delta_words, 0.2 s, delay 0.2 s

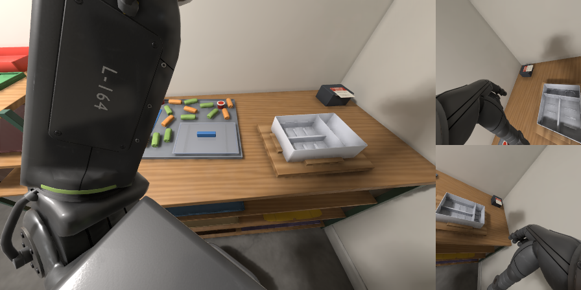R 453 80 41, 0 100 0, 54 0 84, 81, tips 13 -10 103, 18 89 104, 3 90 105, -11 90 102, -24 88 86. L 245 -6 390, 0 100 0, -54 0 -84, 61, tips 13 11 103, 13 -89 104, 5 -37 63, -8 -33 56, -18 -33 50. Base. Head 33 48. Camera 468, 0 75 66, 100 0 0

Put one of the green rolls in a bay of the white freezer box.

R right 0 L left 1 down 40 away 1 cw 1 close 20t500485501i500515501m500500500r500500500l501501500 B500500500
